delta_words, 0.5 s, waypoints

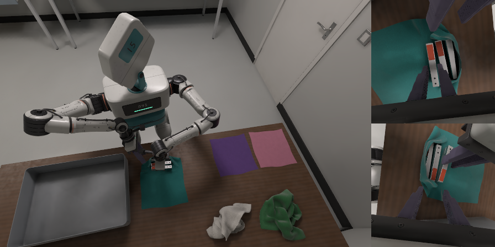R -177 999 364, 33 91 -27, 16 -34 -93, 50. L -72 1032 326, 0 100 0, -5 0 100, 23. Base. Camera 1888, 5 86 51, 100 -6 0

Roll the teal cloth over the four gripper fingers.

R left 1 tipaway 0 L left 1 up 3 away 16 ccw 1 open 53 B500500500
